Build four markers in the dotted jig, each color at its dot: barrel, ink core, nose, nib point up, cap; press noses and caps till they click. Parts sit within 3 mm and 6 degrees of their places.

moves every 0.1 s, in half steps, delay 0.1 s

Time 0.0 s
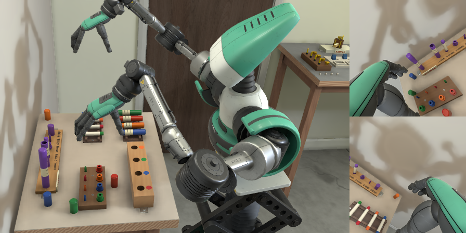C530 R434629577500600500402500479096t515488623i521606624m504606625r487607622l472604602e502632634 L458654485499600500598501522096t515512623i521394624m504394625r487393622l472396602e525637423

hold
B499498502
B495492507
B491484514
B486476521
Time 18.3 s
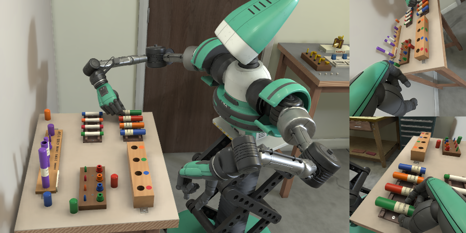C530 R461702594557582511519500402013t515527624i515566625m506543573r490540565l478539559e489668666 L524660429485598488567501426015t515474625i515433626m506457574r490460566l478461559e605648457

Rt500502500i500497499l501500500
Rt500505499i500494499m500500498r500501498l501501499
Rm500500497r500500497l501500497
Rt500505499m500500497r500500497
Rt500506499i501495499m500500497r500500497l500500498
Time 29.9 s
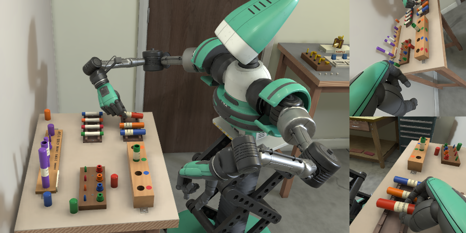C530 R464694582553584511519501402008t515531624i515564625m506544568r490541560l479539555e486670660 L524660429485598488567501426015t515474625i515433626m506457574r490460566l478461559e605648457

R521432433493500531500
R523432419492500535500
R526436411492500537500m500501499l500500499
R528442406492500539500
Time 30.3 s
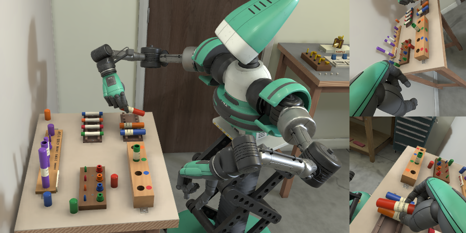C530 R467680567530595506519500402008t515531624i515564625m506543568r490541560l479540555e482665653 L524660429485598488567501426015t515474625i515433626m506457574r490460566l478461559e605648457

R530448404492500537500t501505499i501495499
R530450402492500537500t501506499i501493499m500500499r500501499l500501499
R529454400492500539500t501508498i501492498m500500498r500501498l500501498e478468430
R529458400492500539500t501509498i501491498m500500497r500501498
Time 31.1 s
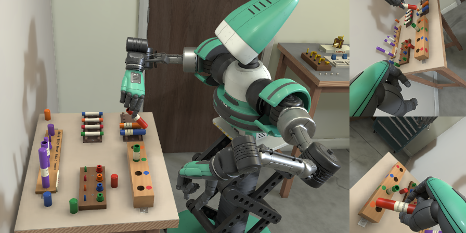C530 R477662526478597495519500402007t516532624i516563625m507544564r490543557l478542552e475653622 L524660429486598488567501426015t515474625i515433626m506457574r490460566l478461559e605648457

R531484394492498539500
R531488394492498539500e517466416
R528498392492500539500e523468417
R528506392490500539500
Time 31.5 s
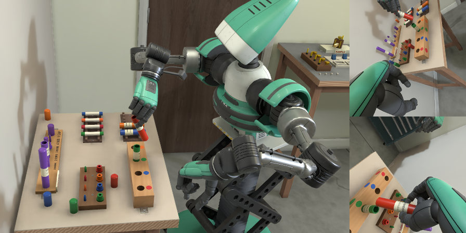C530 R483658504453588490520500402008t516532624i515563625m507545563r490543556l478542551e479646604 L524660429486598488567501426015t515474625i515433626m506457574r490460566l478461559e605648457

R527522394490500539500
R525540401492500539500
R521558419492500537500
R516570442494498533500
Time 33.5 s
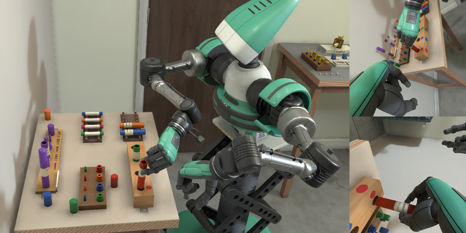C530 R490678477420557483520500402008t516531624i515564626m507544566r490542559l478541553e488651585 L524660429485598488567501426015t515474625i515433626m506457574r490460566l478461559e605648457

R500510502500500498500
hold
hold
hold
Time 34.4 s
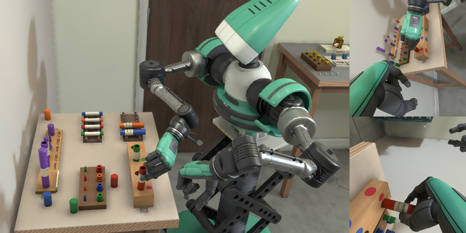C530 R489685477423561483520498402008t516531624i515564626m507544566r490542559l478541553e488656587 L524660429485598488567501426015t515474625i515433626m506457574r490460566l478461559e605648457

R500516500
hold
hold
hold
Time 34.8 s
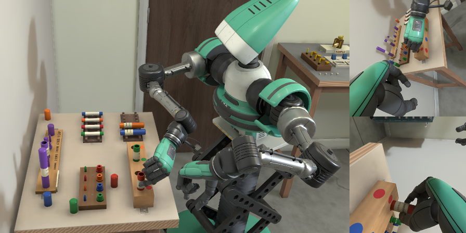C530 R489688477423562483520498402008t516531624i515564626m507544566r490542559l478541553e488657587 L524660429485598488567501426015t515474625i515433626m506457574r490460566l478461559e605648457

Rt500503499i500496499m500500501
R500498502t500501500i500499500m500500501
R500496502t500499500i500501500m500500499
R500492500t500499500i500501500m500500499
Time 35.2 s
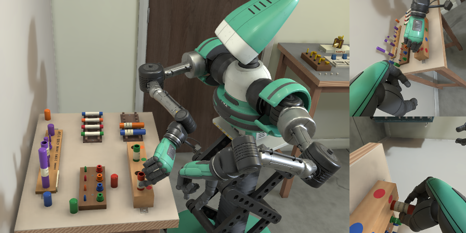C530 R489688477423562483520498402009t516531624i515564626m507544567r490542559l478541553e488657587 L524660429485598488567501426015t515474625i515433626m506457574r490460566l478461559e605648457

R500484500t500498500i500502500
R500474500500500498500t500501500i500499500
R498456502503500490500t500497500i500503500
R496440504504500481500t500495500i500504500m500500502r500499503l500500502e496466502
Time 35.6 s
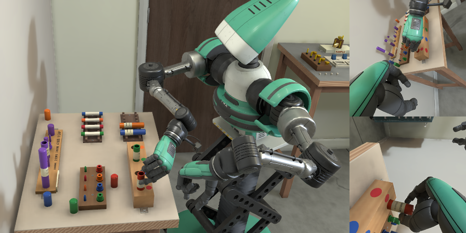C530 R489684477424562483520498402010t516530624i515566626m507544566r490542559l478541553e488655587 L524660429485598489567501426015t515474625i515433626m506457574r490460566l478461559e605648457

R493420513505500473500r500499504
R491408527505500469500t500496500m500500507r500499504
R485406550506500465500r500499503l500500502
R480416571508500461500m499500505r500499503
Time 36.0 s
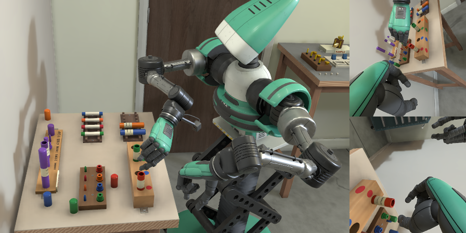C530 R488671480435574485520498402017t515525624i515570626m507544568r490541563l478541555e486649589 L524660429485598489567501426015t515474625i515433626m506457574r490460566l478461559e605648457

R474438591510500459500r500500502
R469460604510500459500m500500502l500500501
R466484612510502459500m500500501r500500501e469516584
R466502614510502459500e474524589
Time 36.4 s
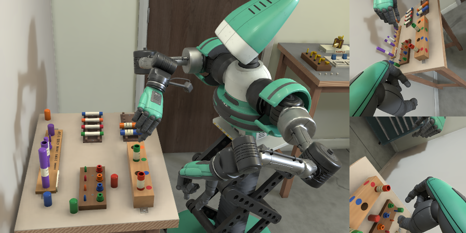C530 R484658500461591490520498402018t515524624i515570626m506543574r490541566l478541557e479648605 L524660429485598489567501426015t515474625i515433626m506457574r490460566l478461559e605648457

R466518612510502459500l500499501
R468528610510500459500l501498502
R468538610510500459500
R468544608510500459500
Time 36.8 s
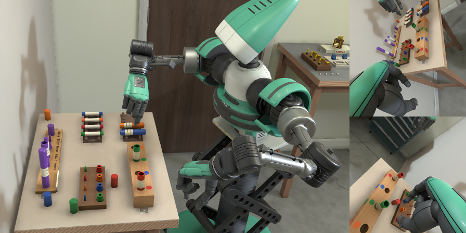C530 R479661520484599495519498402018t515524624i515570626m506543574r490540566l478540558e476654618 L524660429485598489567501426015t515474625i515433626m506457574r490460566l478461559e605648457

R467550606510502459500
R469556604510502459500
R471562602510500459500e514534577
R470566598510500459500e518530570
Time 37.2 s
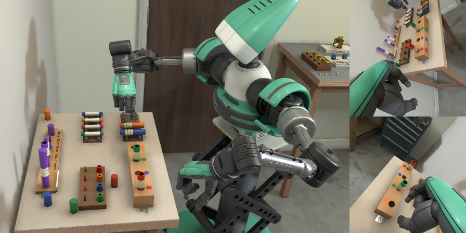C530 R473670541512599500518498402018t515524624i515570626m506543574r490540566l479539559e477663635 L524660429485598489567501426015t515474625i515433626m506457574r490460566l478461559e605648457

R470570596512500458500e521530562
R472572592510500461500e524528550
R478572577508500465500e520526538
R482564560507500469500e515520525
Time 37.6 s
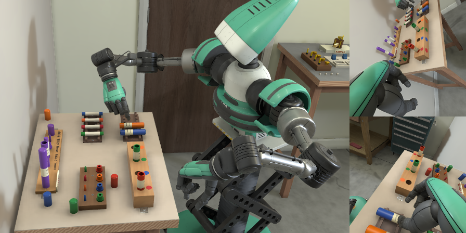C530 R468683561540592507518499402018t515524624i515570626m506543574r490540566l479539559e481669649 L524660429485598489567501426015t515474625i515433626m506457574r490460566l478461559e605649457

R488554540508500477500
R492540523504500483500
R497524510
hold
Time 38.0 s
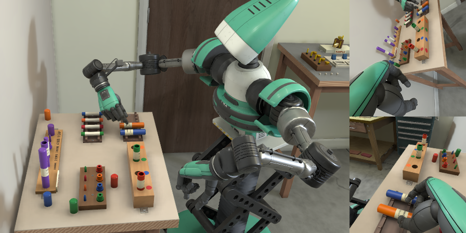C530 R466694570555583510518500402018t515524624i515570626m506543574r490540566l479539559e483673652 L524660429485598488567501426015t515474625i515433626m506457574r490460566l478461559e605649457

R500500502502500500500
hold
hold
R500516498
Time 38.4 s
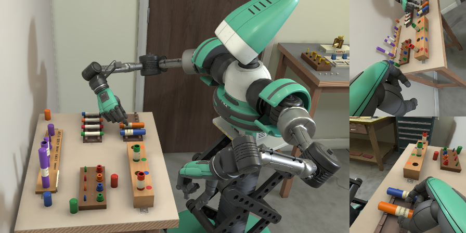C530 R466695571556582510518501402018t515524624i515570626m506543574r490540566l479539559e483673652 L524660429485598488567501426015t515474625i515433626m506457574r490460566l478461559e605649457

R502530498500498500500t500503500i500497500
R502532500t500505499i500493498r500500499
R500522500t500502500i500498500r500500499
Rr500500499
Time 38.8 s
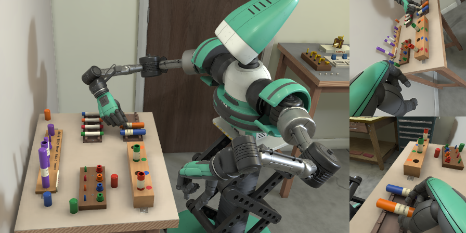C530 R466700570556582511519501402015t515526624i515567626m506543574r490540566l479539559e484675652 L524660429485598488567501426015t515474625i515433626m506457574r490460566l478461559e605649457

R500504500r500500501
hold
Rt500505500i500493500
hold
Rt500505500i501492499
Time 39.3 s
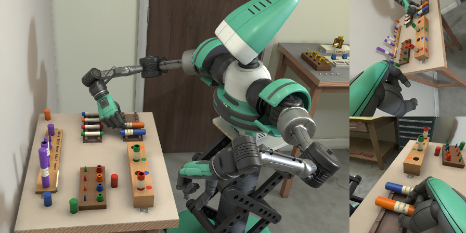C530 R466701570556582511518501402014t515527624i515567626m506543574r490540567l479539559e484675652 L524660429485598488567501426015t515474625i515433626m506457574r490460566l478461559e605649457

Rt499501500i500496499r500500499
Rt500506498i501493498
Rt500510497i501489497m500500497r500500497l500500498
R500498500t500508498i501493498r500500497l501500497
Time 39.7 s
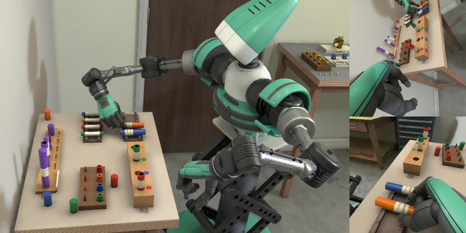C530 R466701570556582511518501402009t515529625i515562626m506543574r490540566l479539559e484675652 L524660429485598488567501426015t515474625i515433626m506457574r490460566l478461559e605649457

R500494500t500505499m500500497r500500497
R500486500m500500497r500500497l501500497
R502474500i501495499m500500497r500500497
R502468502498498504500m500500497r500501498l500501498
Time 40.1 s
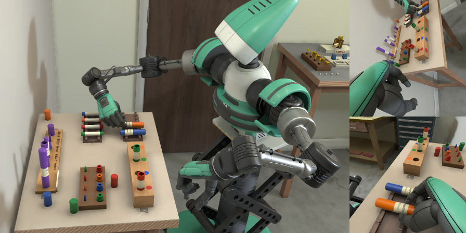C530 R466700570556582511518501402009t515529624i516561626m506544570r490540563l479539556e484675652 L524660429485598488567501426015t515474625i515433626m506457574r490460566l478461559e605649457

R502470502493496511500
R504470498490492517500
R505466493486490522500m500500499r499501499
R509462489483488526500
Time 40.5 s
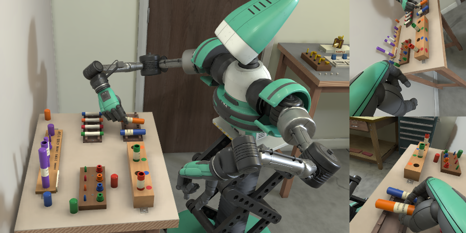C530 R466694570550586509521498402009t515529624i516562626m506544568r490541561l479540554e484673653 L524660429485598488567501426015t515474625i515433626m506457574r490460566l478461559e605649457

R510462485481486528500
R512462481479486528500
R512464477479486528500
R513468472479486530500e498490504
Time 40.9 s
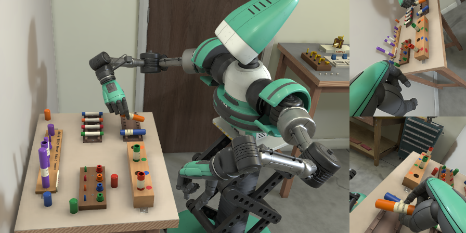C530 R467687567532595501531490406009t515529624i516562626m506544567r490541560l479540554e484671654 L524660429485598488567501426015t515474625i515433626m506457574r490460566l478461559e605649457

R515472470479486530500
R515474470479486530500t501507498i500494498
R515476468481486530500t501506498i500495498
R516478466481486530500
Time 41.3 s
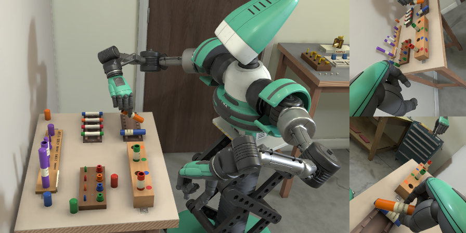C530 R469681561512599489543485411009t515529624i516562626m506544567r490541560l479540554e483670655 L524660429485598488567501426015t515474625i515433626m506457574r490460566l478461559e604649457

R516480466479486530500
R516484466479486528500
R516486466479486528500
R516486464479486530500
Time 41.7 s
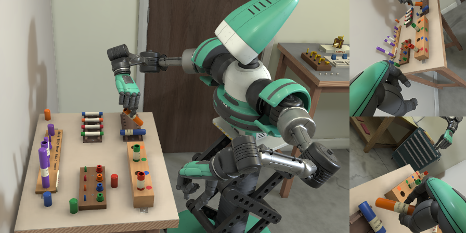C530 R471677553493597476555484418009t515529624i515562625m506544567r490541560l479540554e483671653 L524660429485598488567501426015t515474625i515433626m506457574r490460566l478461559e604649457

R516488464479486530500
R514490464479486530500
R514492464479486530500
R516494464479486530500
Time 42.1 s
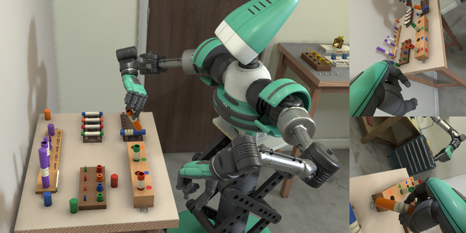C530 R474675545476589461567485427009t515529624i515562625m506544567r490541560l479540554e483673652 L524660429485598488567501426015t515474625i515433626m506457574r490460566l478461559e604649457

R516496462481484530500
R516498462481484530500e501508492
R514500462479486530500
R514504466479488528500
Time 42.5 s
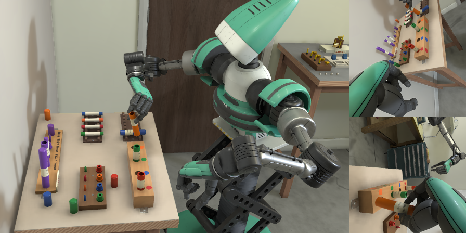C530 R477673537464576446577491436009t515529624i515562625m506544567r490541560l479540554e483675650 L524660429485598488567501426015t515474625i515433626m506457574r490460566l478461559e605648457

R513510470483488524500
R510510479486490520500
R504510485490492515500
R501510494493496511500
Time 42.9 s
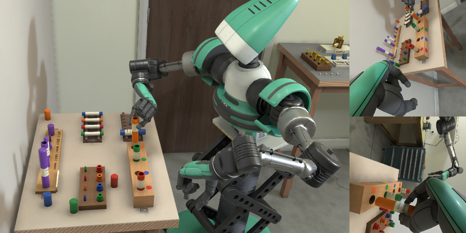C530 R479674530456560433583498444009t515529624i515562625m506544567r490541560l479540554e485679649 L524660429485598489567501426015t515474625i515433626m506457574r490460566l478461559e605648457

R502508498
hold
R500502500
hold
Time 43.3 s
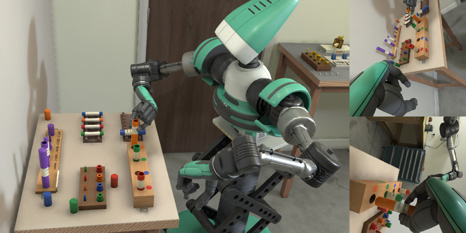C530 R479676529455557431584500445009t515529624i515562625m506544567r490541560l479540554e485680649 L524660429485598488567501426015t515474625i515433626m506457574r490460566l478461559e605648457

hold
hold
R502508502
R504518502
R502522500
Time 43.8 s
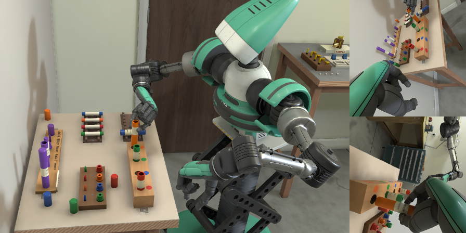C530 R479678529455557431584500445009t515529624i515562625m506544567r490541560l479540554e486680650 L524660429485598488567501426015t515474625i515433626m506457574r490460566l478461559e605648457

R500520500
R500514500
hold
hold
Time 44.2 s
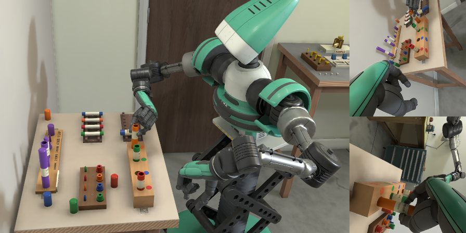C530 R479681529455557431584500445009t515529624i515562625m506544567r490541560l479540554e486681651 L524660429485598488567501426015t515474625i515433626m506457574r490460566l478461559e605648457

hold
hold
R500520498504500498500
R498540496508500497500
R498544498506500497500
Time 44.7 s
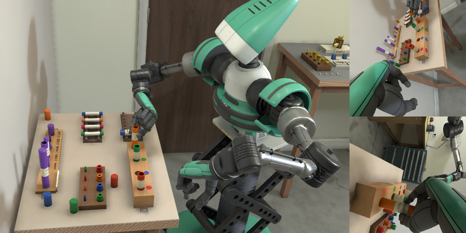C530 R479685529456559433584500445009t516529624i515562625m506544567r490541560l479540554e487682650 L524660429485598488567501426015t515474625i515433626m506457574r490460566l478461559e605648457

R500532500
hold
R500504500
R500500500
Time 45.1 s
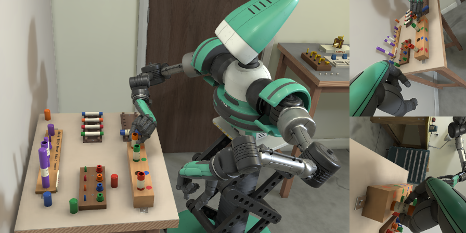C530 R479689529456560433584500445009t515529624i515562625m506544567r490541560l479540554e488684651 L524660429485598488567501426015t515474625i515433626m506457574r490460566l478461559e605648457

R500500500
Rt501504499i501496499
Rt500501500i500499500
R500498500t500499500i500501500
R500496500t500499500i500501500
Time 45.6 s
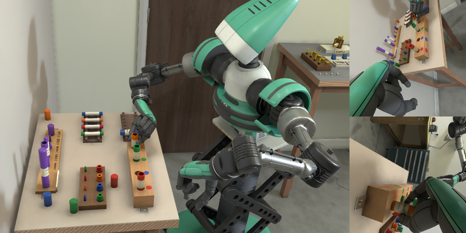C530 R479689529456560433584500445009t516529624i516562625m506544567r490541560l479540554e488684651 L524660429485598488567501426015t515474625i515433626m506457574r490460566l478461559e605648457

R500492500t500498500i500502500
R500484500t500498500i500503500
R500478500500500498500i499502500
R500472500505504493500t500497500i499505500m500500502r500500502l500500502
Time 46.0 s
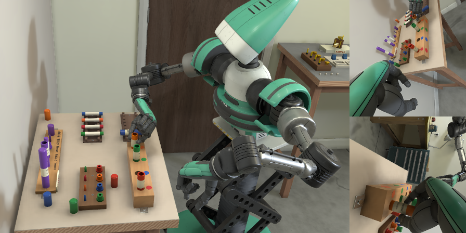C530 R479687529456560433584500445012t515527624i516564626m506544567r490541560l479540554e487683650 L524660429485598488567501426015t515474625i515433626m506457574r490460566l478461559e605648457

R500468500511508487500t500498500m500499504r500500503l500500503
R498460502514510478500i500504500m500498504r500501503
R497456506515512474500m500499504r500500502
R493452511519514470500r500500502l500500502
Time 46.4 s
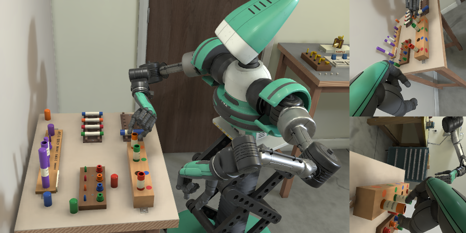C530 R479680529460569440580495440016t515525624i515569626m506542571r490541563l478540557e484679646 L524660429485598488567501426015t515474625i515433626m506457574r490460566l478461559e605648457

R492452517521516470500
R486454524523516467500m500501501r500500502
R485460530521516468500m500501501r500499501
R484470536521516468500m500501501r500499501l501499501
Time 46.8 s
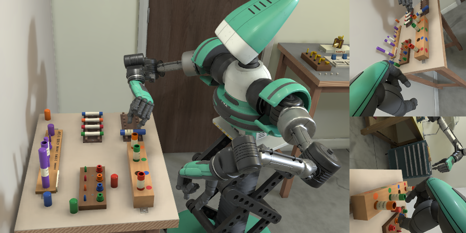C530 R478673533469583454572489432017t515524624i515570626m506543573r490541565l478540559e481674642 L524660429485598488567501426015t515474625i515433626m506457574r490460566l478461559e605648457

R482480542521516468500m500501501
R481490546523516467500
R479500547523516467500
R481510542521516468500e500488516
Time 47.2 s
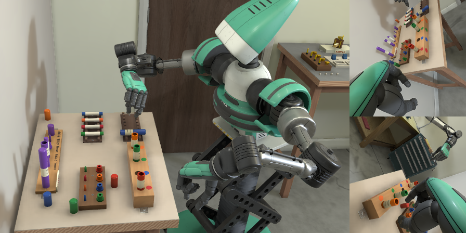C530 R474669543488595472560484421018t515524624i515570626m507544574r490540566l479539560e479669643 L524660429485598488567501426015t515474625i515433626m506457574r490460566l478461559e605648457

R480518540521516468500
R482528538521514468500
R484534534523514469500
R485540528523516469500
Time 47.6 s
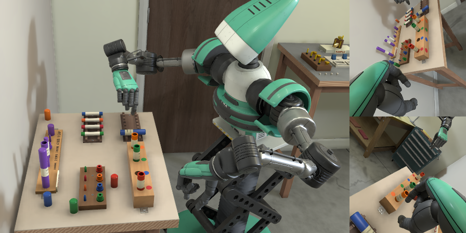C530 R471672550505599484548484414018t515524624i515570626m507544574r490540566l479539560e480669645 L524660429485598488567501426015t515474625i515433626m506457574r490460566l478461559e605649457

R486542524521516468500
R488546519521516468500
R490548517521516468500
R491550511523516469500
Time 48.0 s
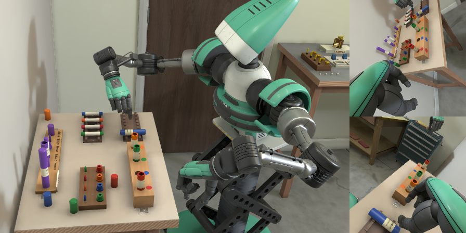C530 R469681556527596498535488407018t515524624i515570626m507544574r490540566l479539560e481671646 L524660429485598488567501426015t515474625i515433626m506457574r490460566l478461559e605649457

R493552509521514470500
R494548505519512472500
R494540503515512476500
R496530500512510483500
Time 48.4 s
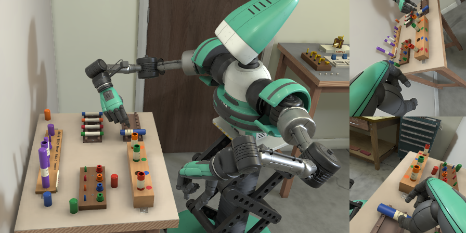C530 R468691558547588507523496403018t515524624i515570626m507544574r490540566l479539560e481674644 L524660429485598488567501426015t515474625i515433626m506457574r490460566l478461559e605649457

R498522500509506487500
hold
hold
hold
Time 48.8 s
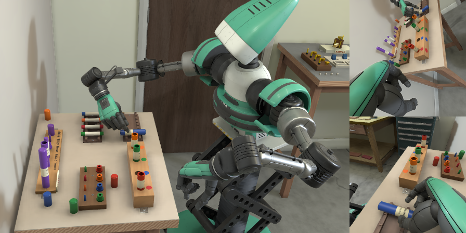C530 R468695559556582511519500402018t515524624i515570626m507544574r490540566l479539560e481675643 L524660429485598488567501426015t515474625i515433626m506457574r490460566l478461559e605649457

hold
R500500502
R500508502
R500524500
R500532500t500501500i500497499e503504506
